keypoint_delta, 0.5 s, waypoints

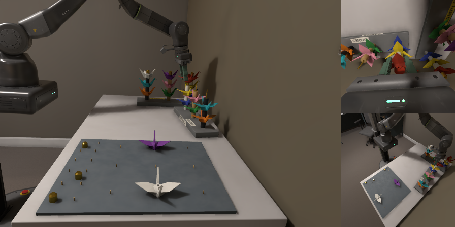R 82 189 1186, 20 98 4, -23 0 97, 36. Base. Camera 381, 2 31 95, 100 -7 0

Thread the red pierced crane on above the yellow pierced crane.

R501518500498500504500500495 B500500500
